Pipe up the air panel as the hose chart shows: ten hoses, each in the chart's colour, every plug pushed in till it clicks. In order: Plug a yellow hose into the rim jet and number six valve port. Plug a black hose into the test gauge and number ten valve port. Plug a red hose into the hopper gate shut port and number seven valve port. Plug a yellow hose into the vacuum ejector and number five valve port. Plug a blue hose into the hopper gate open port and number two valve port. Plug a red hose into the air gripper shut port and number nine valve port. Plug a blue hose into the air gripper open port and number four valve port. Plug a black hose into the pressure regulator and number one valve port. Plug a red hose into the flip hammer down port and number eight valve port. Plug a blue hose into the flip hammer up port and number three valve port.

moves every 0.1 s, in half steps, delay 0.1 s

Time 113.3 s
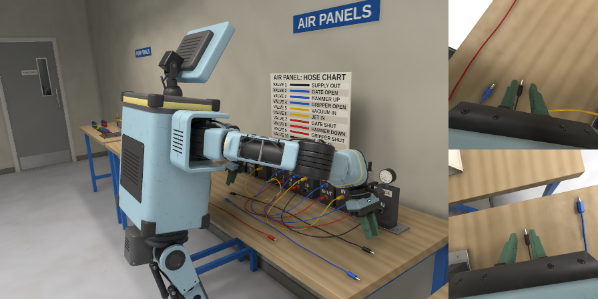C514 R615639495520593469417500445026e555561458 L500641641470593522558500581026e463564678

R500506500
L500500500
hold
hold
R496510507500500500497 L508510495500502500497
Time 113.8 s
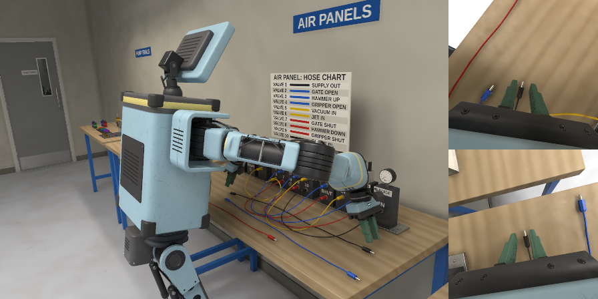C514 R615641495520593468416500446026e556562459 L499643641469593521558500582026e462565678

R491522513 L515522491500504500500
R488532519500498500500 L517532487500506500500
R489532517 L517534487501508498500
R490532512 L514532490
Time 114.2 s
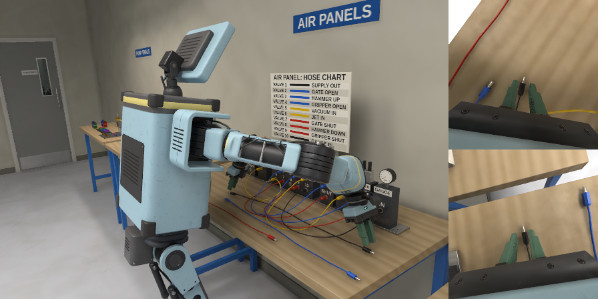C514 R613646498520593468416500446023e556563461 L502648639470593522560500580023e465567675

R495530508 L509528496500504500500
R498524503 L504524498
R499518502 L500518500
L500510500
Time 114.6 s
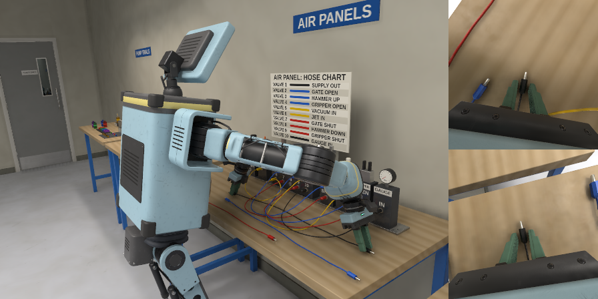C514 R612652499520593469416500446023e557566463 L503654638470593523563500578023e468571673

hold
R500504500
R500504500500500500477 L500506500500500500477
hold
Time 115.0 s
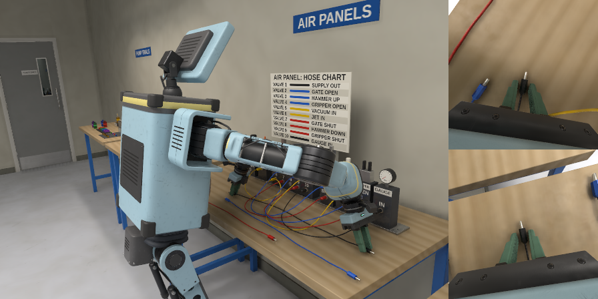C514 R612652499521593469416500446023e557566463 L503654638470593523563500578023e468571672

hold
hold
hold
hold
R492488495 L498486503
